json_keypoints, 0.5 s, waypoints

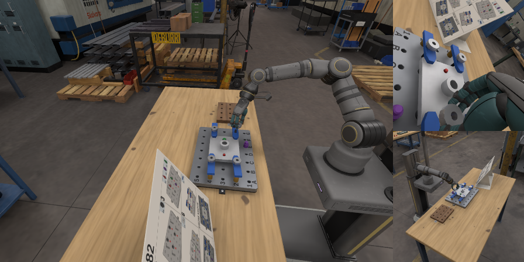R 509 -73 127, 0 1 -100, 65 76 0, 25, tips 12 18 105, 21 55 106, 6 56 105. Base. Camera 597 641 633, 11 -78 -61, -99 -13 -1
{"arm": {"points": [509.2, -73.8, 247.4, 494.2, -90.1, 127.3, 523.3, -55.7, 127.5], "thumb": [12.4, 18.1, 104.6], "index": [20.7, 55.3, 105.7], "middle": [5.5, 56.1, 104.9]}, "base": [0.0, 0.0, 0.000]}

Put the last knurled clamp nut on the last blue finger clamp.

{"arm": {"points": [511.7, -96.6, 219.0, 501.8, -107.9, 99.0, 521.4, -84.8, 99.1], "thumb": [13.6, 29.7, 101.9], "index": [19.3, 48.3, 103.8], "middle": [5.4, 52.1, 103.7]}, "base": [0.1, -0.1, 0.000]}
